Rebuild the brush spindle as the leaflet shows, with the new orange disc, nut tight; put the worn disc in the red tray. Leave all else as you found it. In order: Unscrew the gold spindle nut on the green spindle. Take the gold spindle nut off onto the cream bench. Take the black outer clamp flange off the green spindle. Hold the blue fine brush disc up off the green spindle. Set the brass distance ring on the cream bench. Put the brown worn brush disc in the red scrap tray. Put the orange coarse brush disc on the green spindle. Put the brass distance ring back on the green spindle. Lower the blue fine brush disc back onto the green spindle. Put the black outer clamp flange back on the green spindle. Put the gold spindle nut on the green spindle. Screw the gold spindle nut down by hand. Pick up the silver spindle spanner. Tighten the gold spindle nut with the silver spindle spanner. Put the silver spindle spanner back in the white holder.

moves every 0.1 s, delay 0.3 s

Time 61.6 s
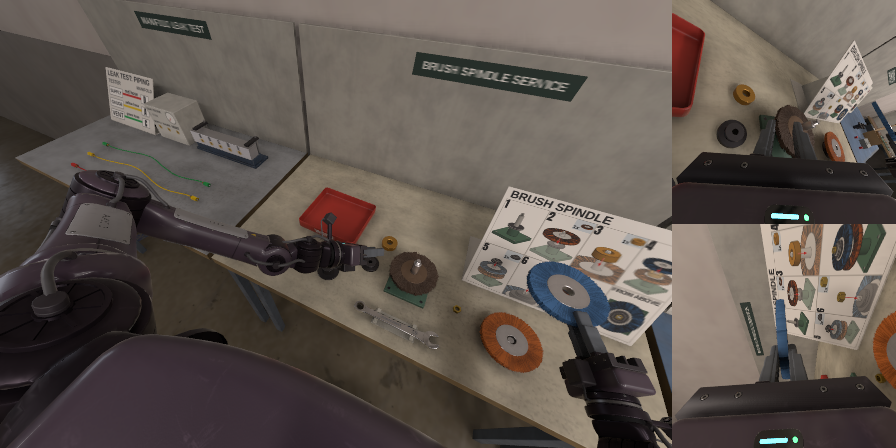C550 R611624294520500598500600500012e619567184 L524648344587539532550432447024e404575316

L499503490488500487500
L503507493487501487500
L506513498487501488500
L509516501487501488500
L511519503487502488500
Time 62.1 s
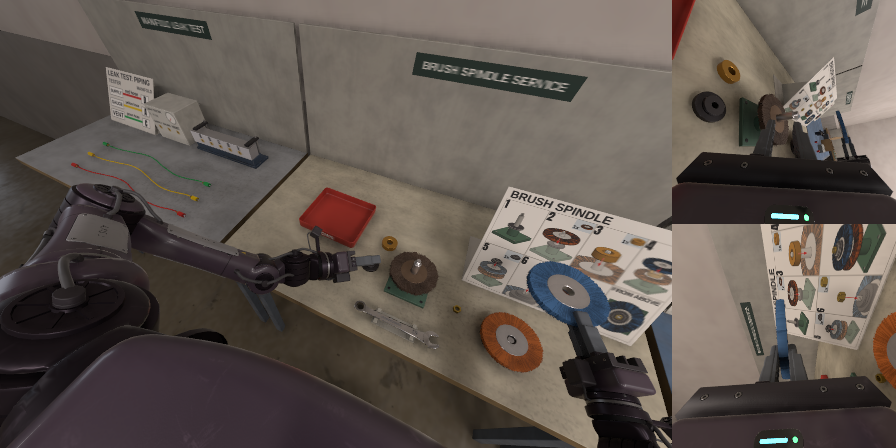C550 R611624294520500598500600500012e619567184 L524649338595521525528410468024e404580314

L512520503487502488500
L512520504487503489500
L512519504487503490500
L514514503490502493500e525522497
L516509502494501496500
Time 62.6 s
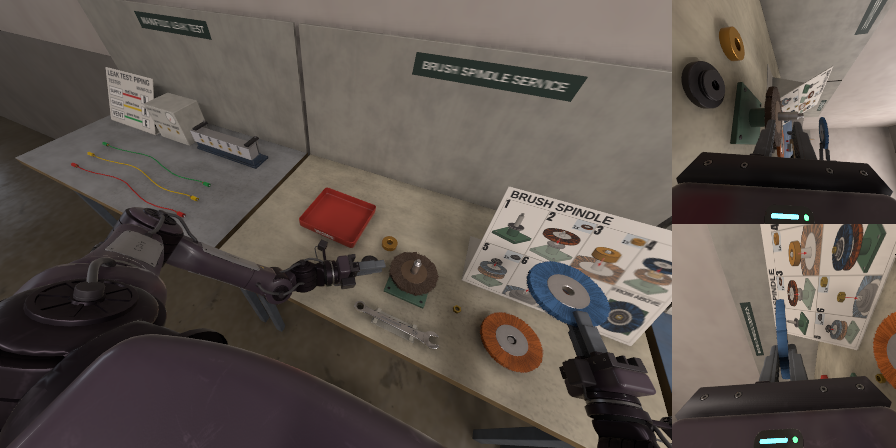C550 R611624294520500598500600500012e619567184 L530658340598506518508401489024e415595313

L516504503
L515502502499500500500
L511500501
L507499500
hold
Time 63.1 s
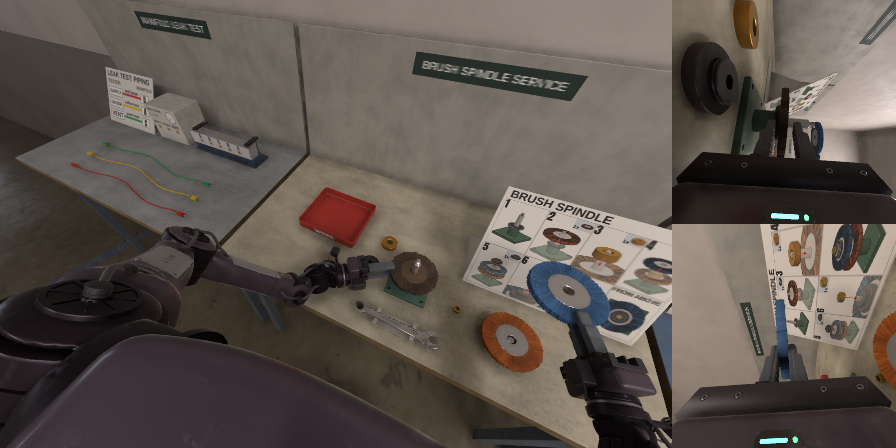C550 R611623294520500598500600500012e619567184 L538663341599501515501400500024e425603312

hold
hold
hold
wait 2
L498499500
hold
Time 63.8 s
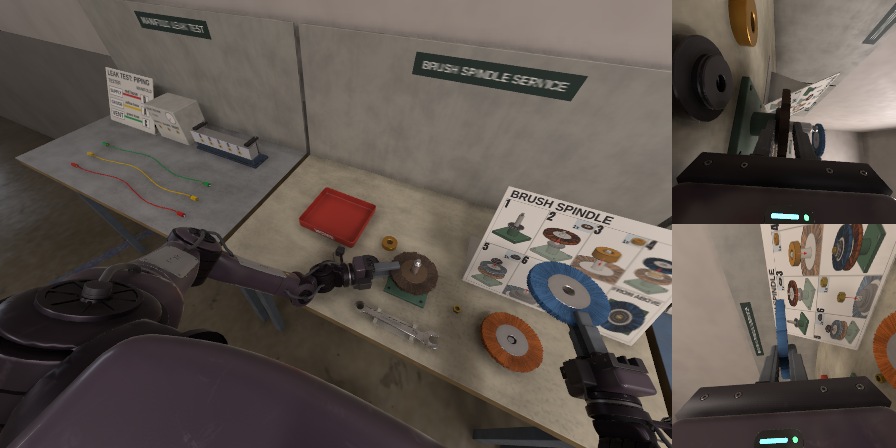C550 R611623294520500598500600500012e619567184 L541663342599501515501400500024e427603312

hold
hold
L499500499500500499475
hold
L499499499
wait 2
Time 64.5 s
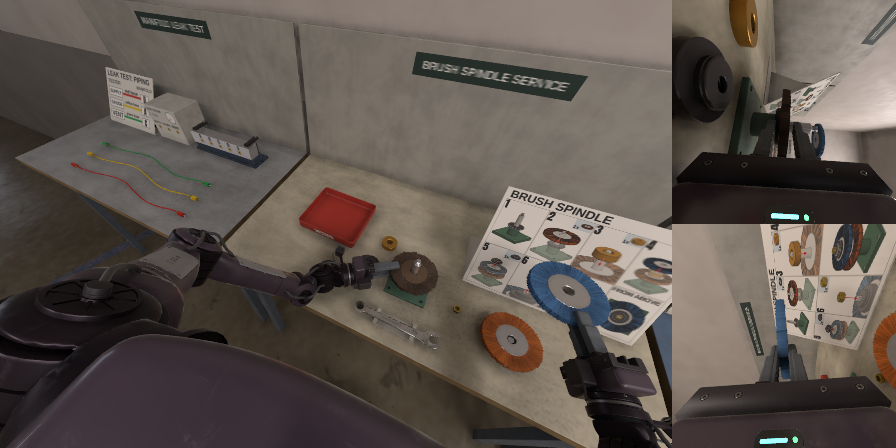C550 R611623294520500598500600500012e619567184 L540664342599500515500400500024e427603312

hold
L499496500
L499492500
L499484500
L498479499
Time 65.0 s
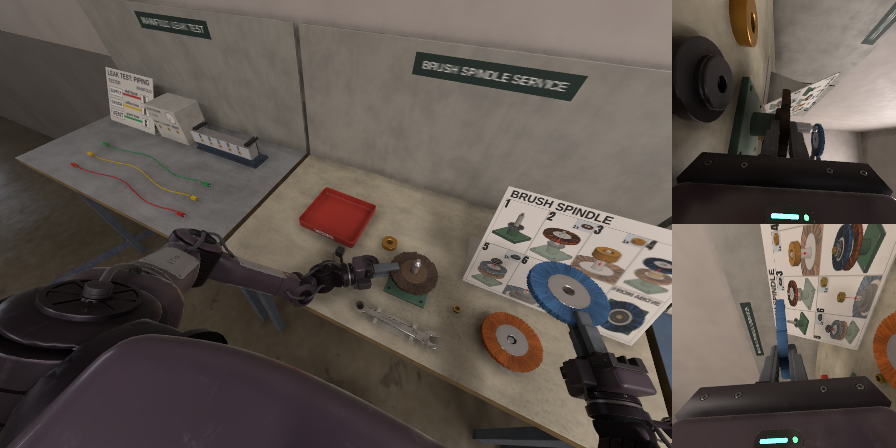C550 R611623294520500598500600500012e619567184 L540663342599501515501400500012e427603312

L499474499
L499474499
L498474500
L498475500
L496476502
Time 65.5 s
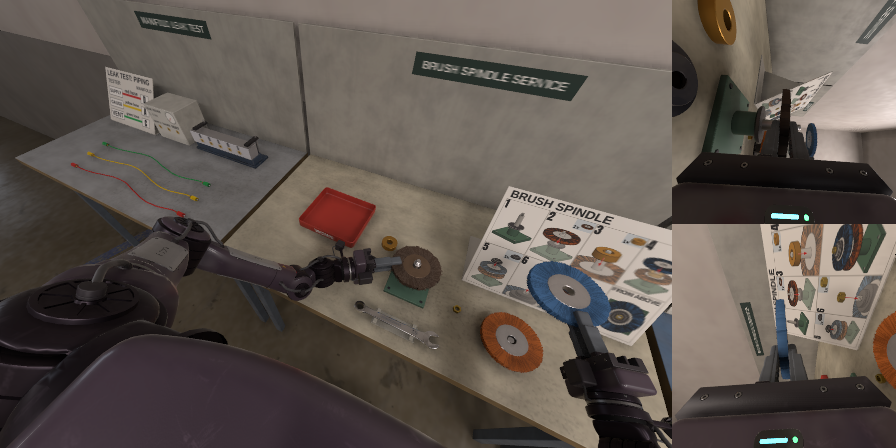C550 R611623294520500598500600500012e619566184 L540653342599501515501400500012e421596315

L494478506500499500500e492485505
L487483514500497501500
L481487523500495502500
L475492530499494503500
L471495535499493504500
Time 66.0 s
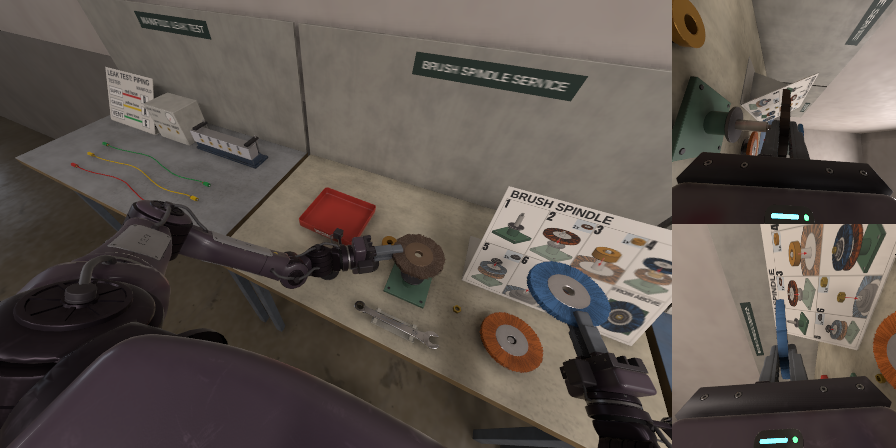C550 R611623294520500598500600500012e619567184 L538642345598503517503400500012e415588317

L469496538499492504500
L469497539499492504500
L470499538498492505500
L471501536498492505500e494488501
L472503534498492506500
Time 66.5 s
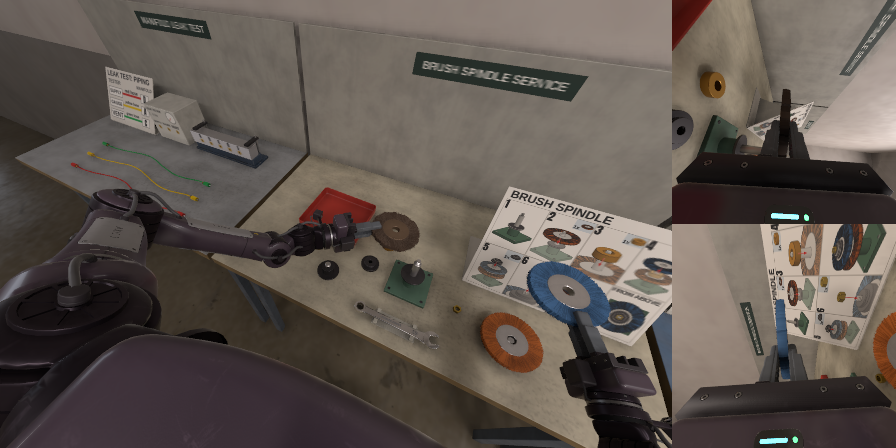C550 R611623294520500598500600500012e619567184 L523640365595512530511401503012e407581315

L473506533497492506500
L474509532496492507500
L475512530496492507500
L475513530496492508500
L476514530496492508500
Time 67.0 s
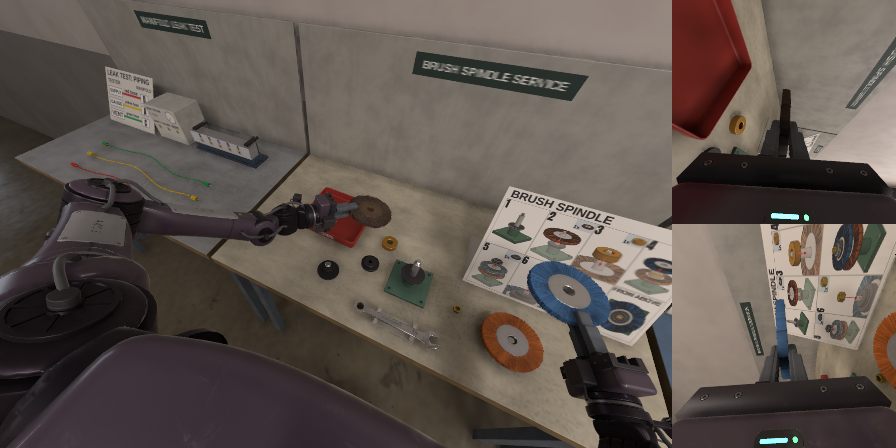C550 R611623294520500598500600500012e619566183 L508643384587526543523403512012e404576315

L478512530496493507500
L481512526495493506500
L485508519497495504500
L490504511498497503500
L495501505
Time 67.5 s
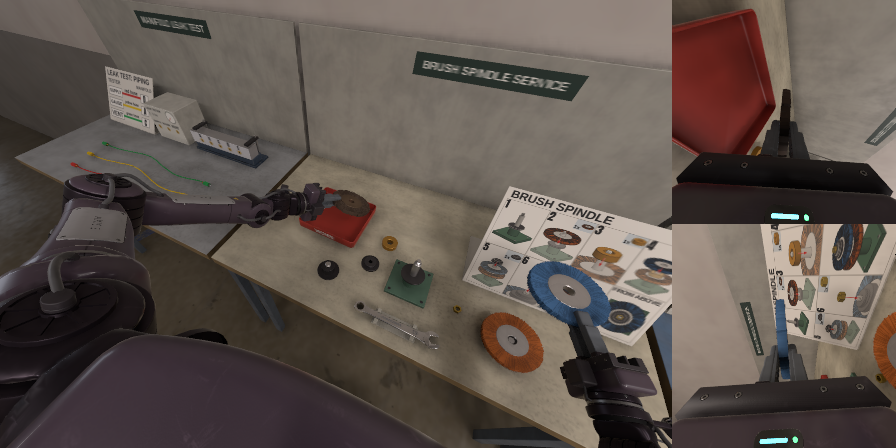C550 R611623293520500598500600500012e619566183 L496651400575542551534409524012e406575316

hold
hold
hold
hold
L500498498
L501498498
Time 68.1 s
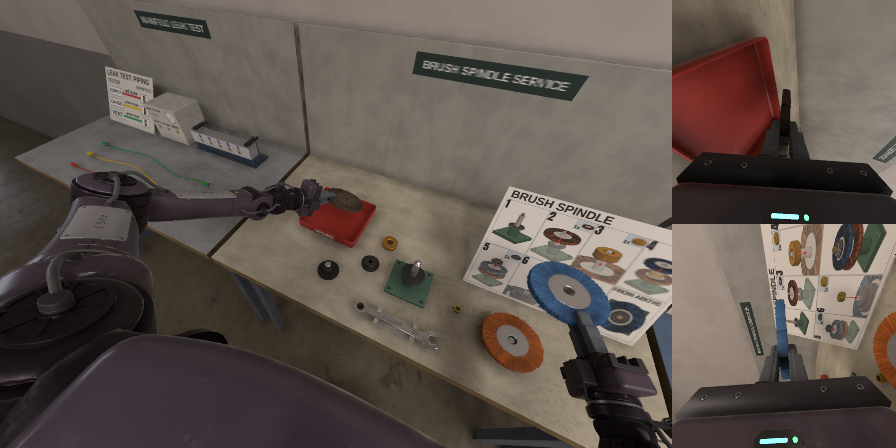C550 R611623293520500598500600500012e619566183 L493653404572545552537411527012e407575317

hold
L500498498
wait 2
L500501499
L501505500500500500500
L502510501500499501500
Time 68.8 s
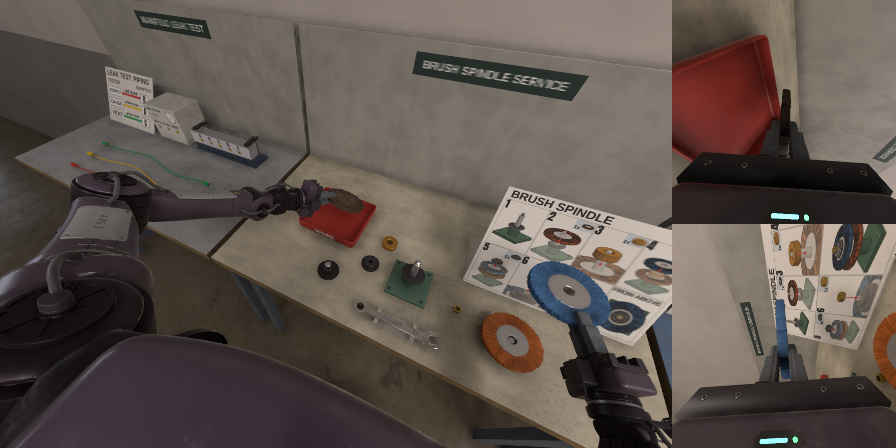C550 R611623293520500598500600500012e619566183 L494653403572545552537411527012e407575317

L503514501499499501500
L504516501499500501500
L503515501499500502500e515506506
L502512500
L502506501500500501520
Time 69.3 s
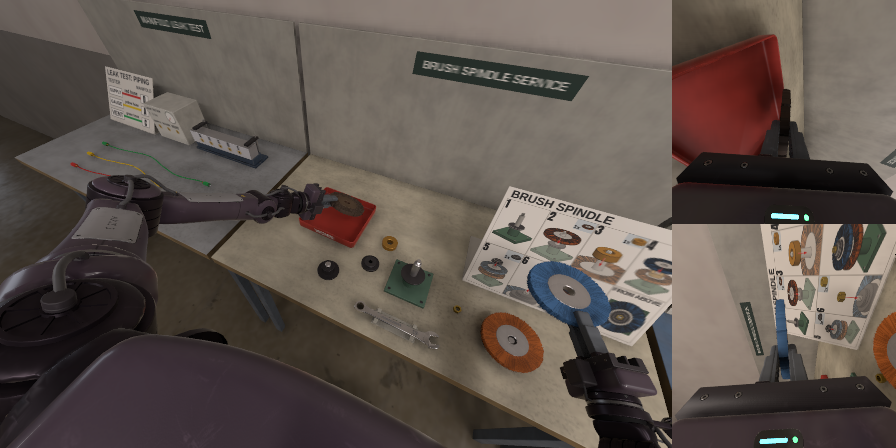C550 R611623293520500598500600500012e619566183 L495660405571548552538412528012e411579319

L500503499
hold
hold
hold
hold
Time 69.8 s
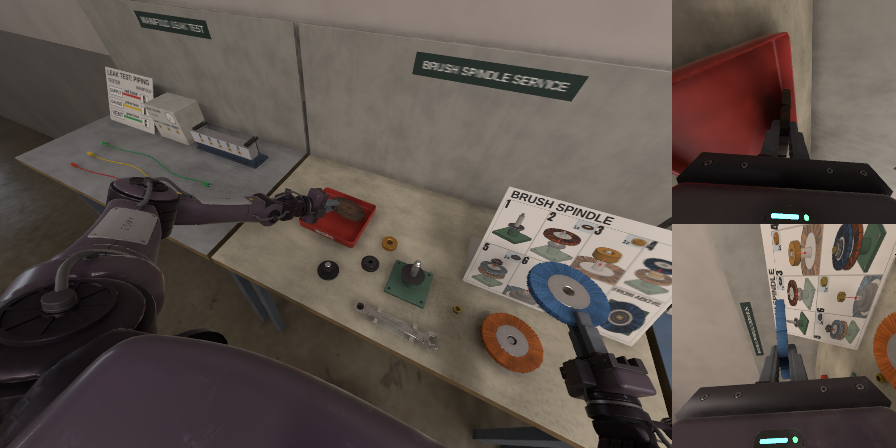C550 R611624293520500598500600500012e619567183 L496664405570550552541413529026e414580320

hold
hold
L498501498498500501512
L497504497497500504500
L495509496495500507500
L493513494493500510500
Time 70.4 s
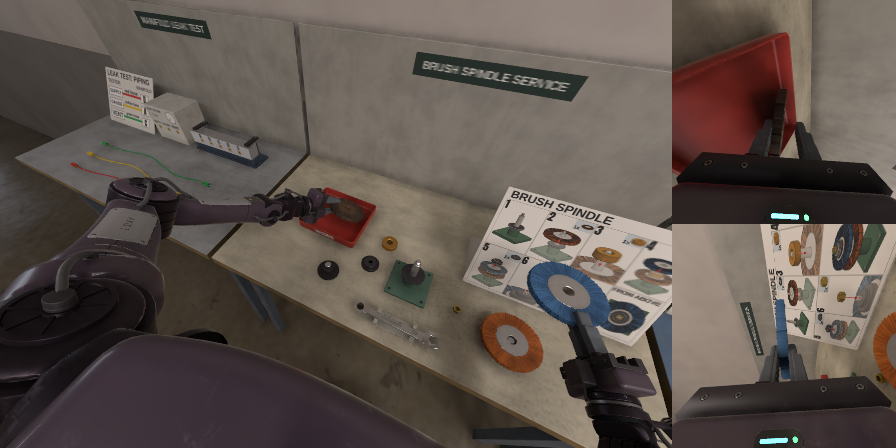C550 R611624293520500598500600500012e619567184 L496665405569551551541414530032e415580320

L491514493492500511500
L490513493493500510500
L490508492495500507500
L489502491497500504500
L488493491
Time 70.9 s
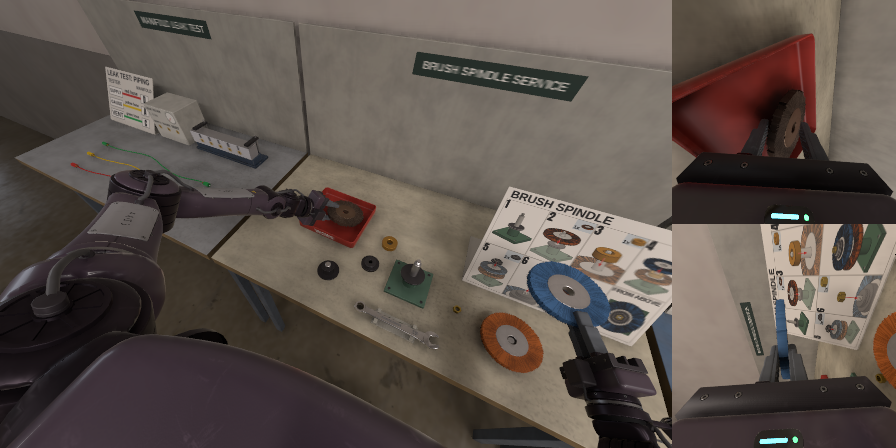C550 R611624293520500598500600500012e619567184 L492672402559569543555427540045e416577322

L488484490
L490474487
L495467483501500499509
L503469476502500497500
L512477469502500496500
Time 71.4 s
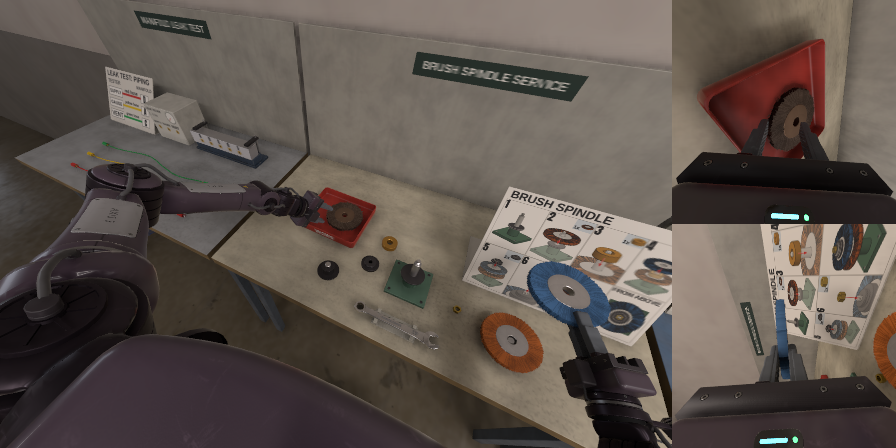C550 R611623293520500598500600500012e619567184 L487666397557571542557429542044e409572319

L521484462503500496500
L526489457504501495500e492497494
L528491455504501494500
L528491455504500494500
L528492454504500494500
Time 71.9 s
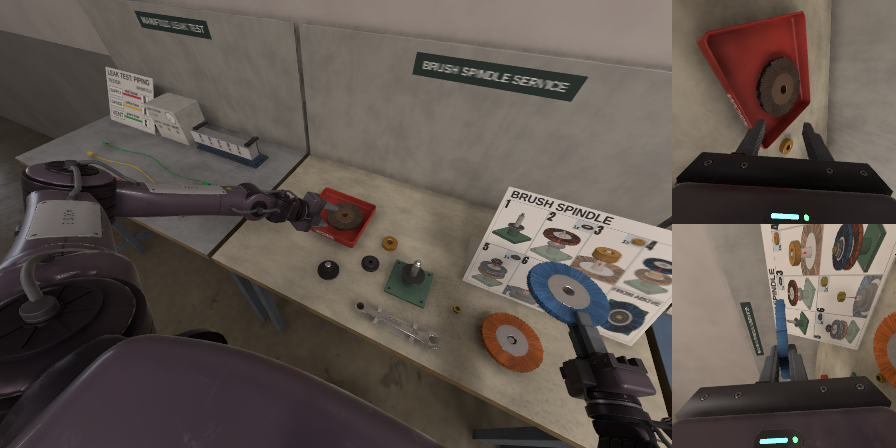C550 R611623294520500598500600500012e619567184 L495655380562564546552423538053e399567313

L528492454504501494500
L528492454504501494500
L528491455504500494500
L529492455504500495500e515517507
L529493456504500495500e519519509
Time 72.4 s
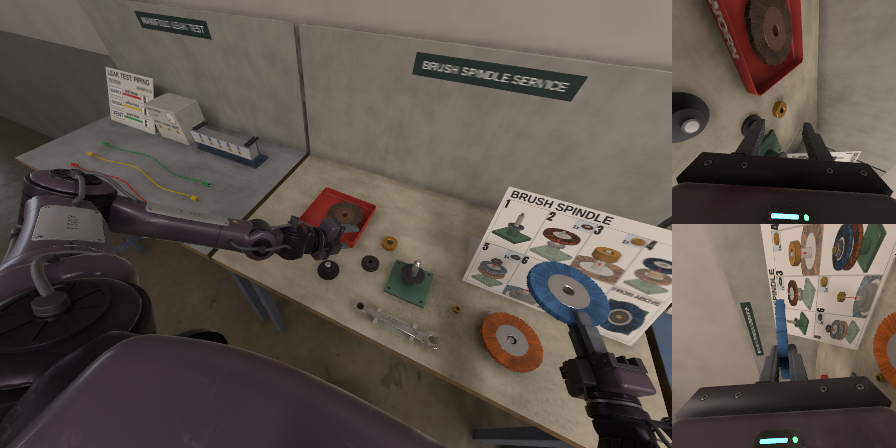C550 R611623294520500598500600500012e619567184 L511650356568554550544416531053e399571312

L530495457504501494500e525525509
L532498458504501494500e530530508
L533500461504501495500
L535503463503501495500
L536506465503501495500
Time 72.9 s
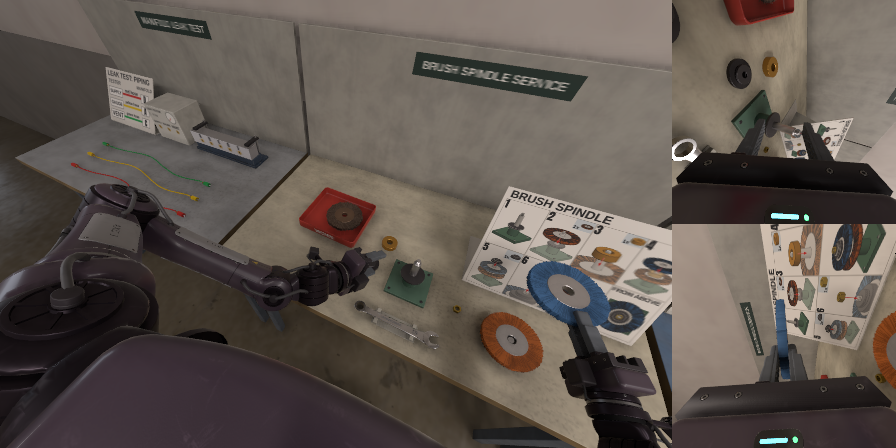C550 R611623294520500598500600500012e619567184 L529647330574542553534409524053e410584317

L538507466503501495500e545535494
L539509468503501495500e547532490
L540511469503502496500e546530485
L540513469503502496500e544527481
L540513470503502496500e543524478
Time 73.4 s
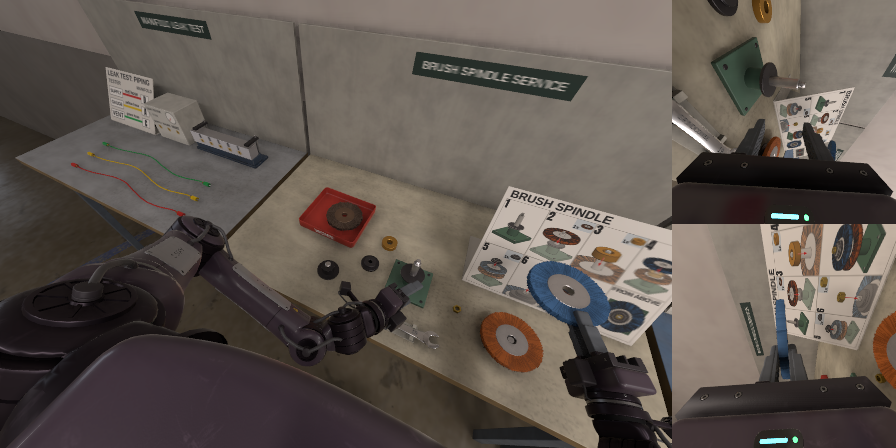C550 R611623294520500598500600500012e619567184 L549651314578533553527406519053e433603314

L540512469503502496500e542521475
L539512470503502495500e541518472
L538512471502502496500e539515470
L535511473502501496500e535512470
L526507480501501497500
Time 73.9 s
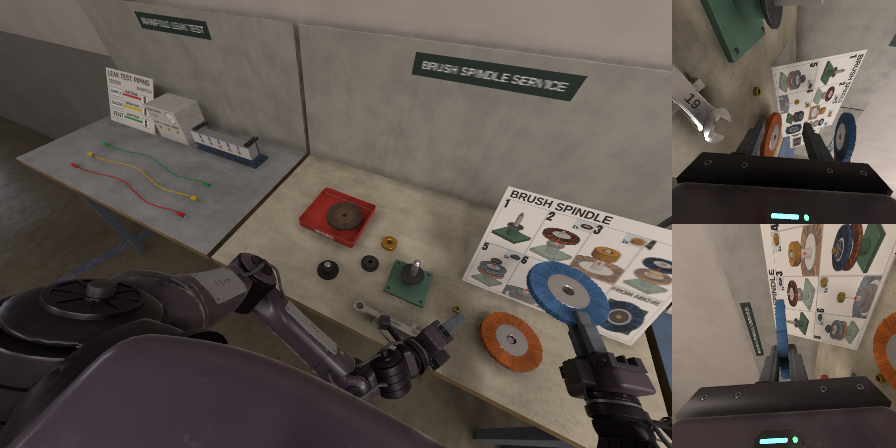C550 R610624294520500598500600500012e618567184 L571659297582524552520403512053e456616301

L516504487501501499500
L506502494
hold
L498499500
hold
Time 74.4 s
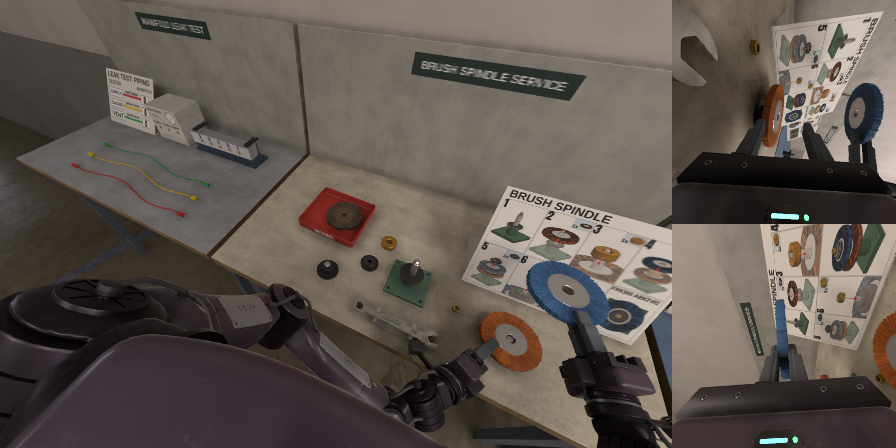C550 R610623294520500598500600500012e618567185 L584663289584519551517402509053e468620291

hold
L499499499500500499500
L499500500
L500503501
L502506502
L504510503
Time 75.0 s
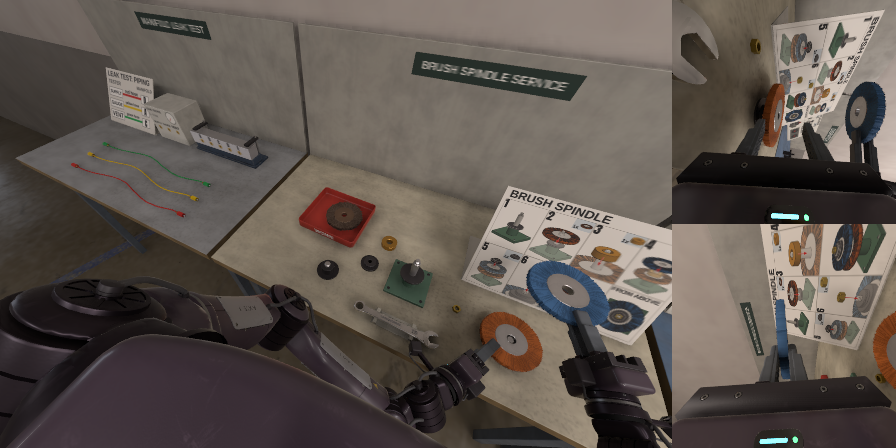C550 R610623294520500598500600500012e618567184 L584663288584519551516402510053e468620290

L507510505
L510508507
L512504507
L513501508
L511499507
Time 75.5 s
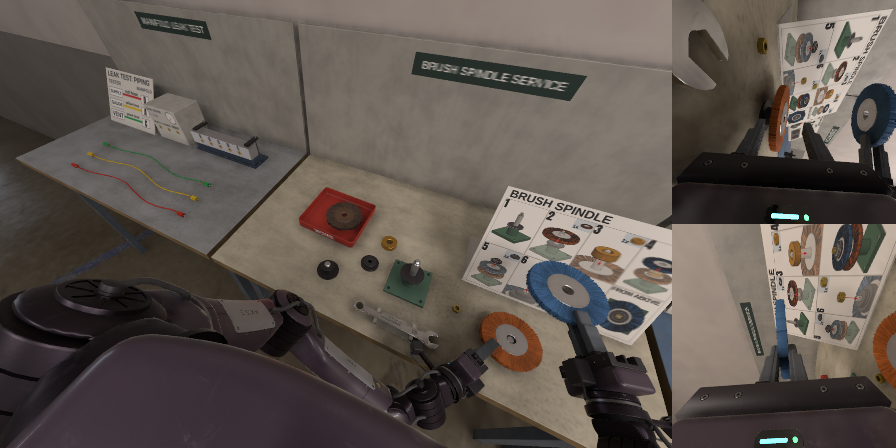C550 R610623294520500598500600500012e618567184 L588667291584518551516402509053e471620287

L507499505
L504499502500500500460
L500498501500500500460
L498499500500500500460
L498499500
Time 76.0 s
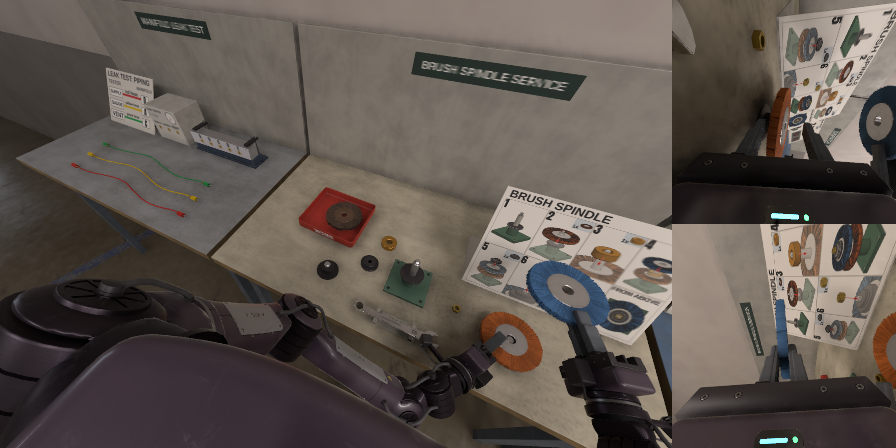C550 R610623294520500598500600500012e618567184 L594668295584519551516402510053e475619286

L499499499500500500461
hold
hold
hold
hold
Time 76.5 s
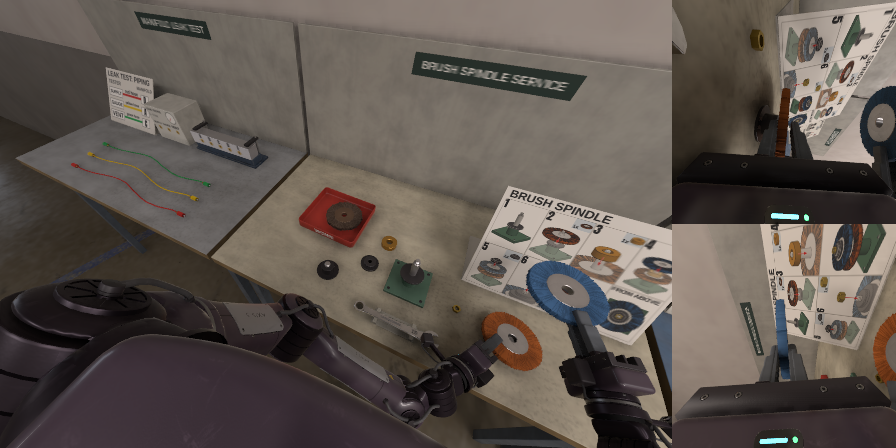C550 R610623294520500598500600500012e618567184 L594668295584519551516402510013e475619286

hold
L499497500
L499495500
L499491501
L498486502
L494481504501501498500e495494515
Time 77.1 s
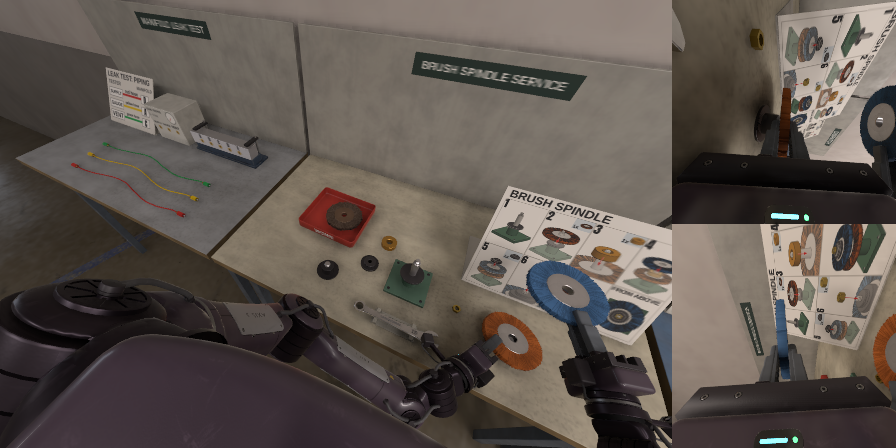C550 R610623294520500598500600500012e618567184 L594668295584520551517402510012e475619287

L487478509501503496500
L479476516502504495500
L471474522503505494500
L465472526503506493500
L463472528503507493500e462478536
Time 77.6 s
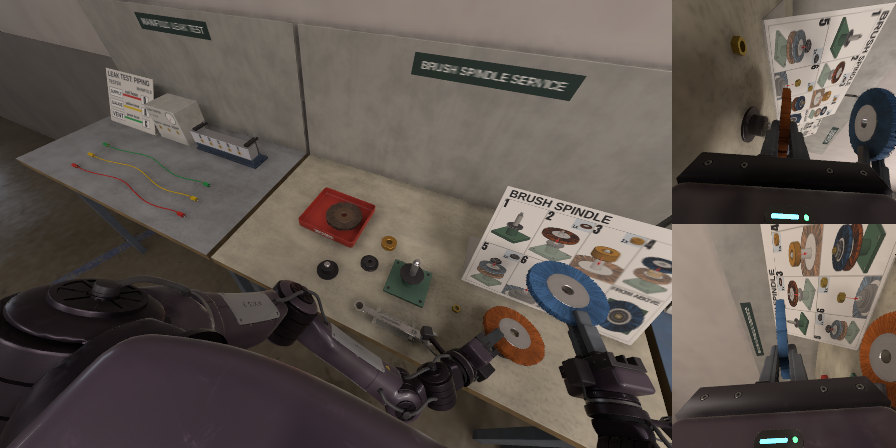C550 R610624294520500598500600500012e618567185 L590660298586517549515402509012e468616297

L463473528503507493500e463474533
L463475528503507493500e463474527
L462480530502507494500e462474522
L462487532502507496500
L462493534501508497500
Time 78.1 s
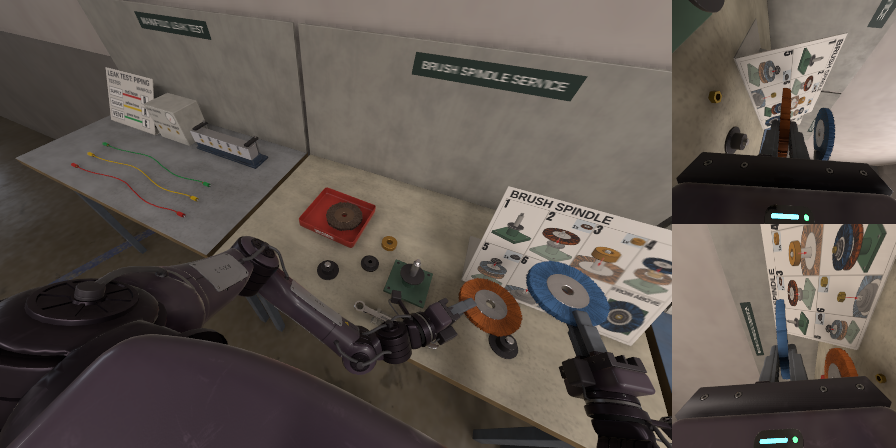C550 R610624294520500598500600500012e619567184 L572646312592506538505400502012e447604315

L462499536500508498500
L463502536500508499500e475478506
L465503534501508499500e479481504
L470503529500506500500e485487502
L479502520500504500500
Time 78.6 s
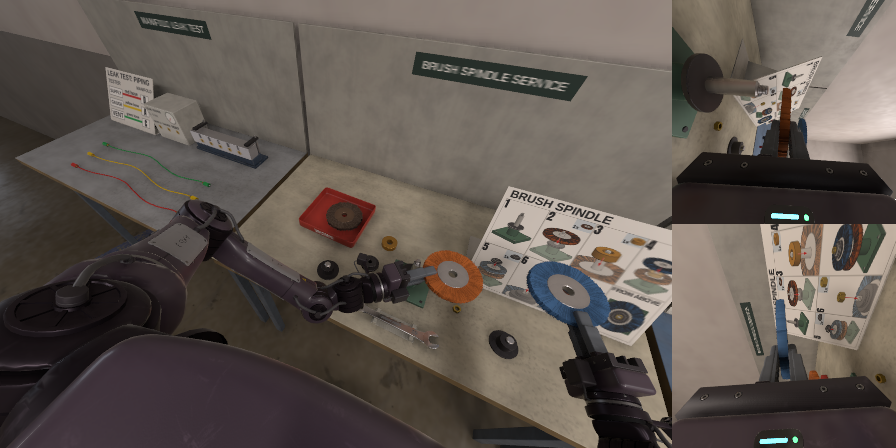C550 R611623294520500598500600500012e619567184 L552642330597501524501400501012e428590321

L488499510
hold
L499498500
hold
hold
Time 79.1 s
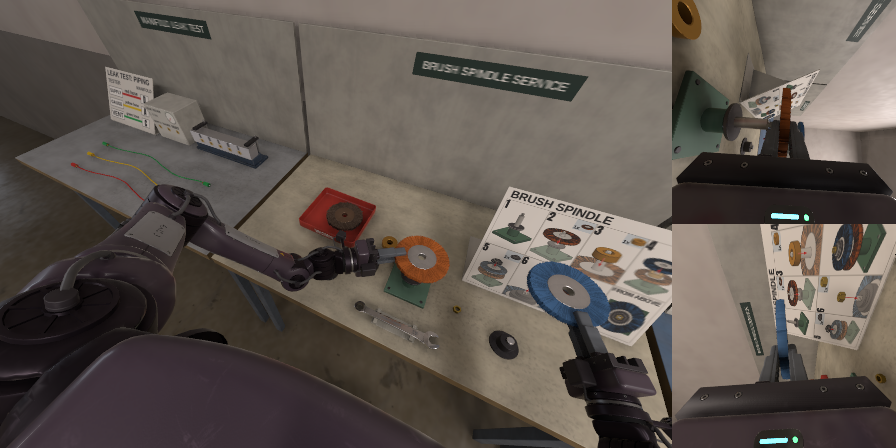C550 R611624294520500598500600500012e619567184 L541644341599501515501400500012e423586321

L498499499500500498500
hold
L499499499
L499500499
L499503499
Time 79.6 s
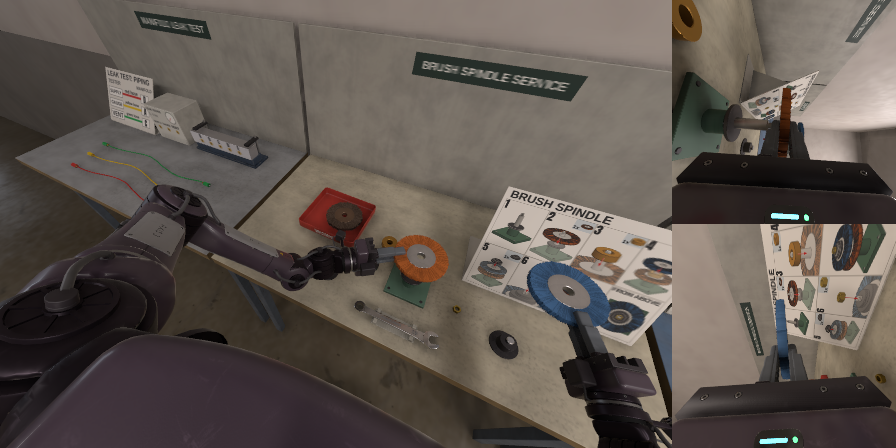C550 R611624294520500598500600500012e619567184 L541644342599500515500400500012e423587321

L499505499
L499507499
L498508499
L498509499
L499510499
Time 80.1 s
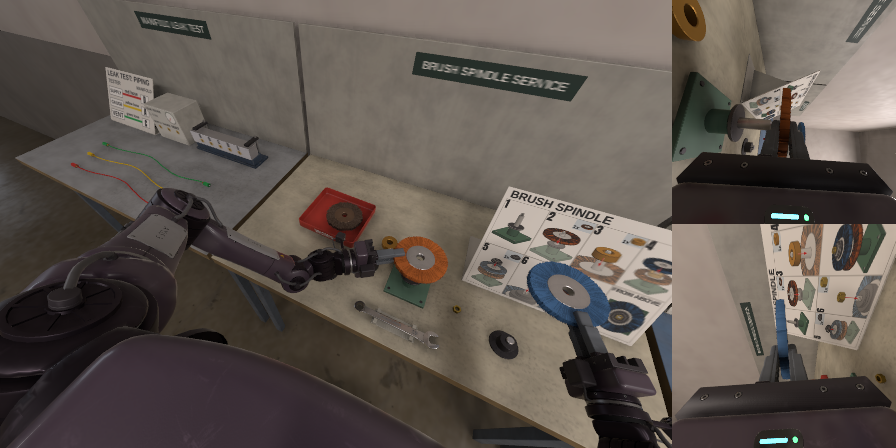C550 R611624294520500598500600500012e619567184 L541646342599500515500400500012e424589321

L499512499
L498515499500500499500
L499517499
L499517499
L499515499
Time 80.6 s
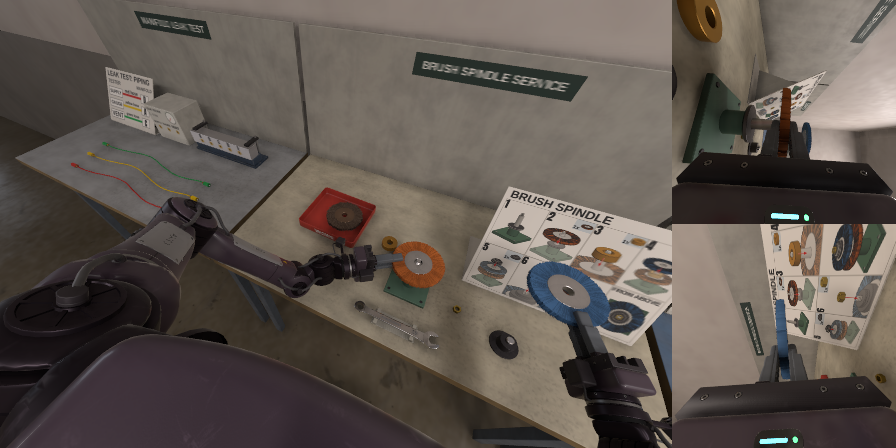C550 R611624294520500598500600500012e619567184 L541653342599500515500400500012e427594319

L499514499
L499511499
L499506499
L499501500
hold
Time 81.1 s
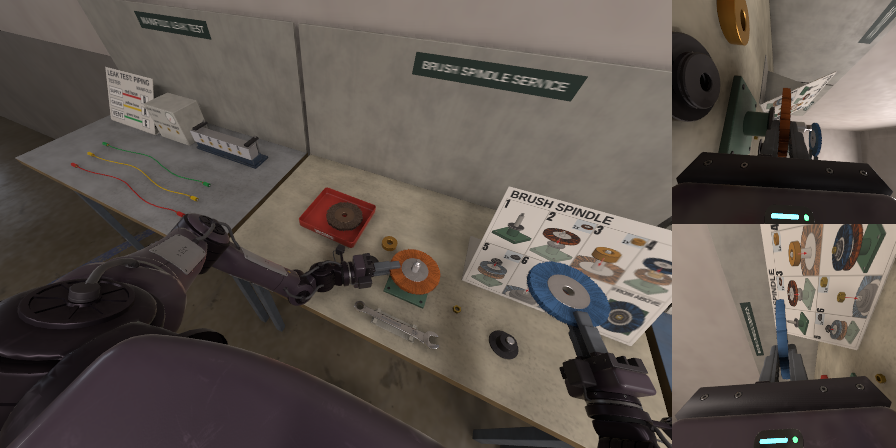C550 R611624294520500598500600500012e619567184 L541663341599500515500400500012e431601315

hold
L498499499500500500514
L498499499500500500513
hold
hold
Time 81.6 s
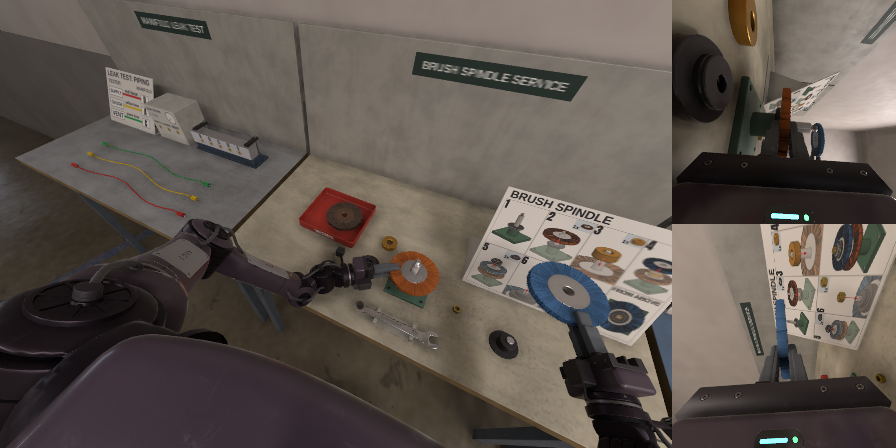C550 R611624294520500598500600500012e619567184 L541663342599500515500400500012e432601315

hold
hold
L496499499
L491499499e499498502
L484498497
L480496497501500501500
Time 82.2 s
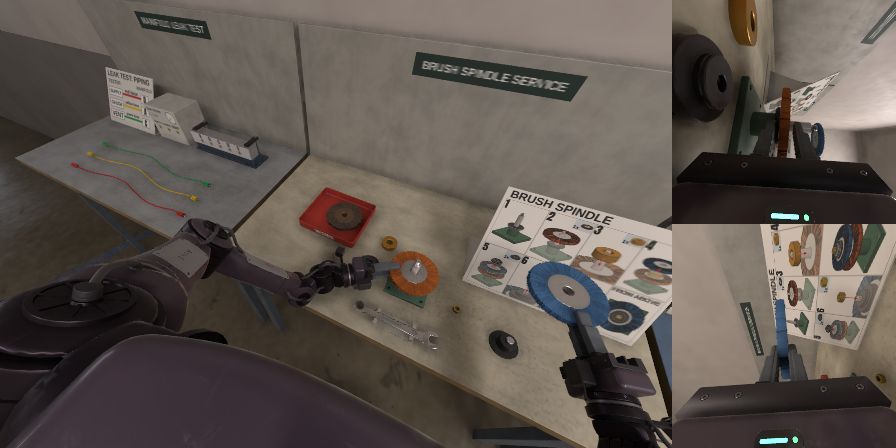C550 R611624294520500598500600500012e619567184 L540663341599500515500400500025e431601315

L479491496505499503500
L481486495509498506500
L483481495512497509500
L485479495513497510500
L486478494514498511500e473472501
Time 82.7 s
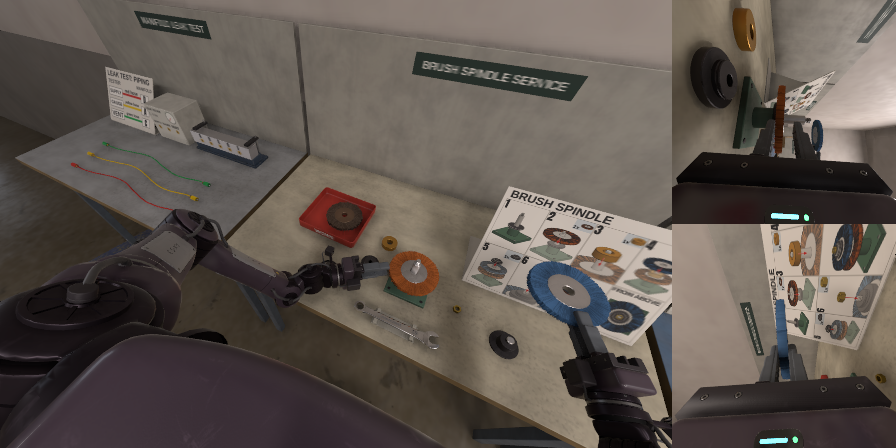C550 R611623294520500598500600500012e619567184 L530659340598505518507401491025e423593318

L487479495514498512500e470475495
L488480497513498512500e474479493
L491483500513499512540
L496490504513500513540
L500495509513501513540
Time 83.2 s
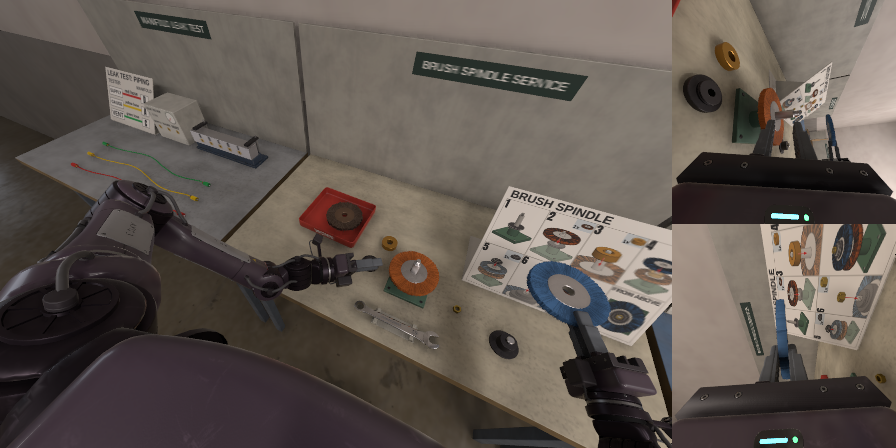C550 R611623294520500598500600500012e619567184 L524648338594522526529410467025e408578317

L504499514513501513540
L506503518512501513540
L508507520512501513540
L510509522512502514500
L511509523511503514500
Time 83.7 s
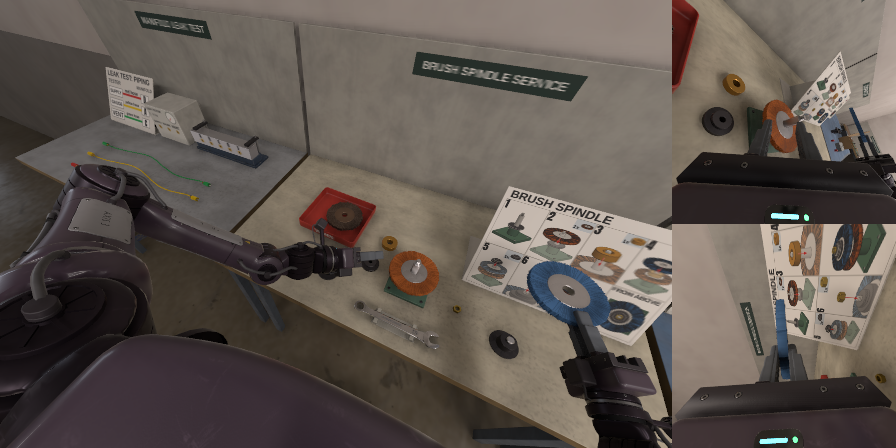C550 R611623294520500598500600500012e619567184 L525647344588536531547428449048e407572319

L511509523510503514500
L511510522510503515500
L511509522510504515500e526493513
L510509522509505514500e528490513
L510510522508505514500e528493511
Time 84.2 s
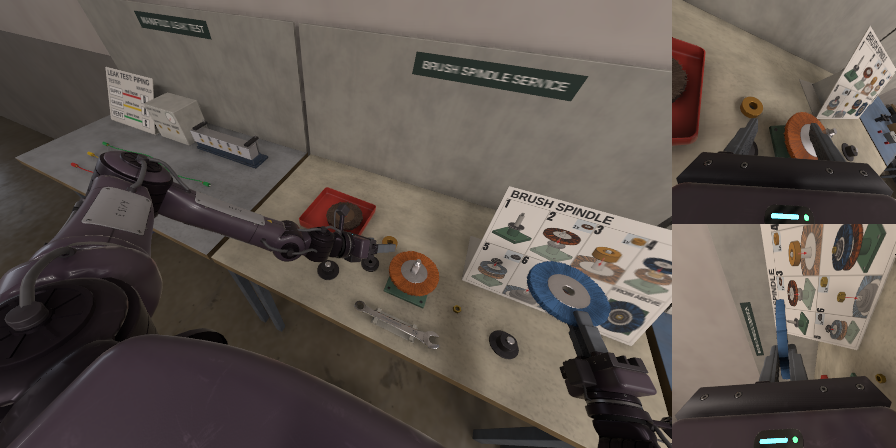C550 R611623294520500598500600500012e619567184 L532653358577553536561459432074e417570325

L510510522508505514500e531495510
L509511521507506514500e530497508
L508513517506506513500e529499506
L505517511505505511500e527502504
L503519505504504509500e526504503
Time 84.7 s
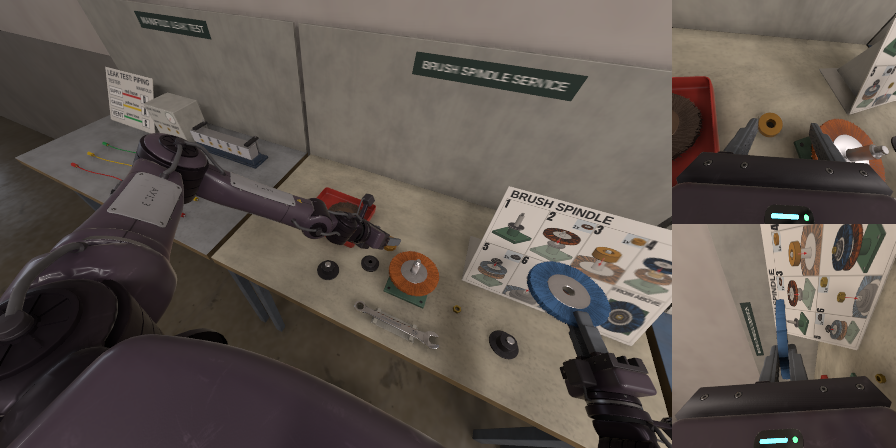C550 R611624294520500598500600500012e619567184 L538660370565566537560486421074e432566330

L500520501503503508500e521506501
L499515499502503505500
L498510499501502503500
L498505499
hold
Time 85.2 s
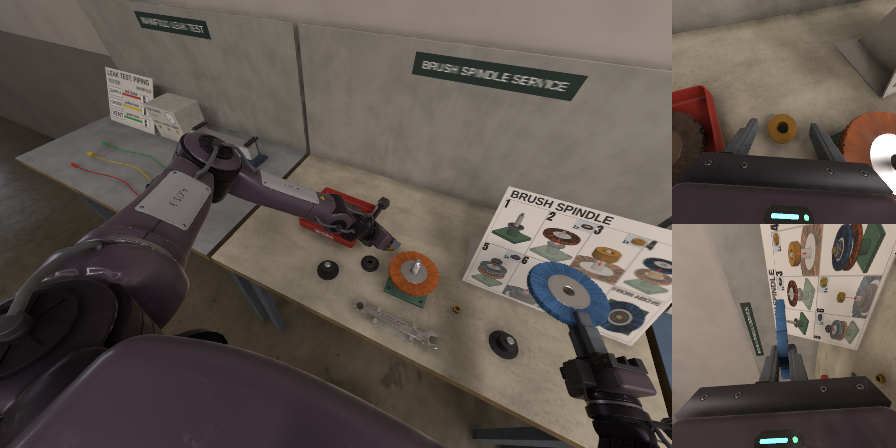C550 R611624293520500598500600500012e618567184 L539669372558573537555498417074e442568331

hold
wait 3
L498499500
L497499501
hold
hold
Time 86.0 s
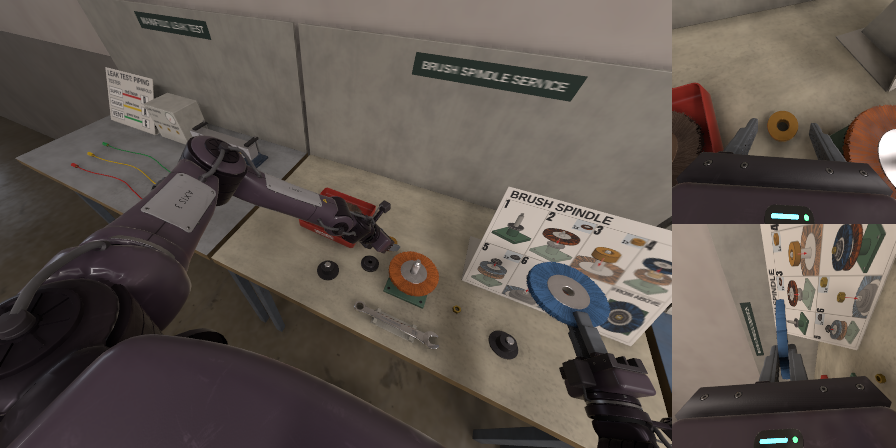C550 R611624293520500598500600500012e619567184 L539670373557574537555499417074e443569331

L499499499
hold
L500501499
L501503500
L502507501
L503510502
L504512502
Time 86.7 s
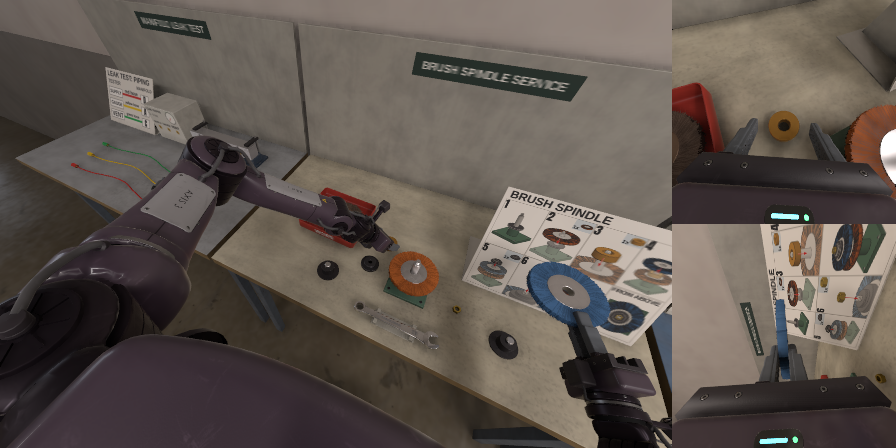C550 R611624293520500598500600500012e619567184 L539671373557574537555499417074e444570331

L504511503501500500500
L502508502
L501504501500500500465
hold
hold
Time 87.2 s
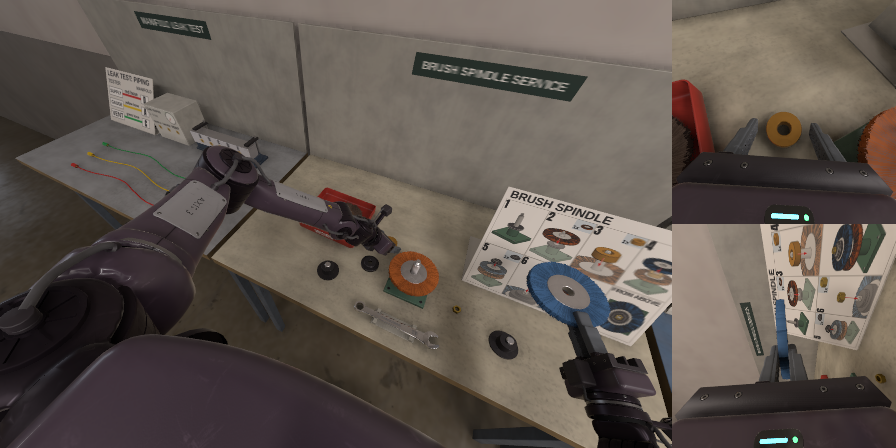C550 R611624293520500598500600500012e619567184 L542677374557573537555500416074e449574330

hold
hold
hold
hold
hold
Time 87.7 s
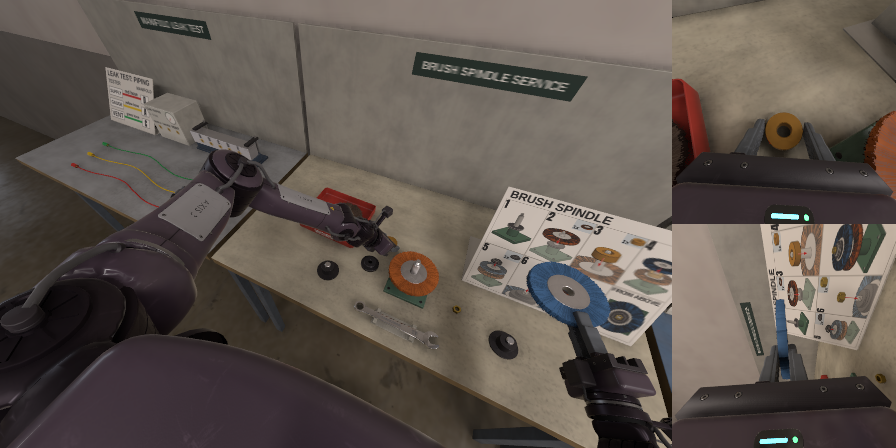C550 R611624293520500598500600500012e619567184 L542678375557574537555500417051e449575330

hold
L499492499
L499483499
L499468500
L498455499500501500500
L499448498
L500447497500501499500e489469503
